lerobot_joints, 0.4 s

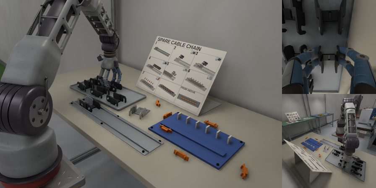R joints -32 45 85 0 51 24, 839 341 874, 0 0 -100, 99 14 0, 50, tips 18 -32 146, 18 33 147, -18 33 146, -18 -33 146. Torso joints 378. Base. Camera 154 -574 1341, 64 64 -42, 71 -70 3
{"j1.pos": -32.0, "j2.pos": 44.7, "j3.pos": 84.5, "j4.pos": -0.2, "j5.pos": 50.8, "j6.pos": 24.2, "grip.pos": 39, "thumb_x.pos": 18.3, "thumb_y.pos": -32.5, "thumb_z.pos": 146.2, "index_x.pos": 18.4, "index_y.pos": 33.2, "index_z.pos": 146.6, "middle_x.pos": -18.4, "middle_y.pos": 32.8, "middle_z.pos": 146.3, "ring_x.pos": -18.4, "ring_y.pos": -32.9, "ring_z.pos": 146.3, "t1.pos": 378.4, "forward.pos": 0.0, "left.pos": 0.0, "turn_left.pos": 0.0}

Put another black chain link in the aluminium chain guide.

{"j1.pos": -31.9, "j2.pos": 40.8, "j3.pos": 86.0, "j4.pos": -0.2, "j5.pos": 53.1, "j6.pos": 24.1, "grip.pos": 27, "thumb_x.pos": 18.3, "thumb_y.pos": -13.9, "thumb_z.pos": 141.1, "index_x.pos": 18.4, "index_y.pos": 5.7, "index_z.pos": 138.4, "middle_x.pos": -18.4, "middle_y.pos": 5.8, "middle_z.pos": 138.3, "ring_x.pos": -18.4, "ring_y.pos": -5.9, "ring_z.pos": 138.2, "t1.pos": 378.4, "forward.pos": 0.0, "left.pos": 0.2, "turn_left.pos": 0.0}
